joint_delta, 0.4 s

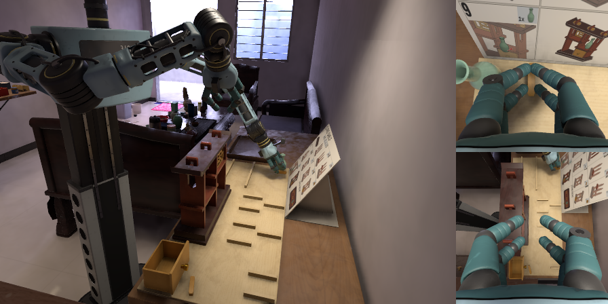R joints 79 3 -57 67 96 -94 37, 474 106 458, -26 53 -81, 90 43 -1, 22, tips 19 -19 131, 19 19 131, -19 19 131, -19 -19 131. L joints 32 75 -85 71 -159 13 0, 421 604 58, 51 27 -82, 48 -88 0, 0, tips 19 4 131, 19 -8 131, -19 -13 132, -19 11 132. Torso joints 914. Base. Camera 945 -483 628, -56 73 -39, 78 62 3

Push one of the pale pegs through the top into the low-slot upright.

R500500500499500500500499t500500500i500500500m500500500r500500500 L597542492630617547323500t500497499i500505498m500507498r500494497 B500500500
